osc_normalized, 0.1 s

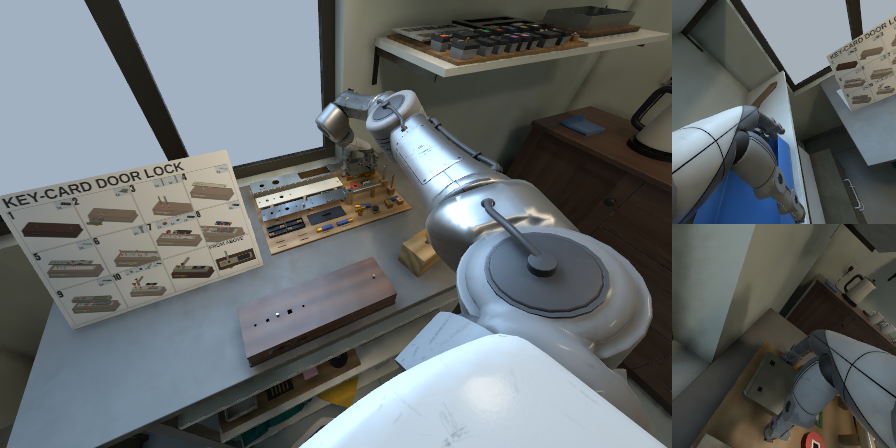R 703 -625 26, 0 0 -100, -26 -97 0, 96, tips 9 -6 133, 25 104 137, 6 108 135, -10 43 72. L 405 513 387, 0 0 -100, -100 0 0, 104, tips 9 10 133, 25 -112 135, 7 -113 135, -11 -113 131. Base. Head -39 46. Camera 117 -50 581, 54 -44 -72, -63 -78 0

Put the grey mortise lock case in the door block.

[0.000, 0.000, 0.000, 0.000, 0.000, 0.000, -0.73, 0.006, 0.019, 0.000, 0.000, -0.025, 0.000, 0.000, -0.019, 0.000, 0.000, 0.000, 0.000, 0.000, 0.000, 0.000, 0.000, 0.000, 0.000, -1.00, 0.000, 0.000, 0.000, 0.000, 0.000, 0.000, 0.000, 0.000, 0.000, 0.000, 0.000, 0.000, 0.000, 0.000, 0.000, 0.000, 0.000]
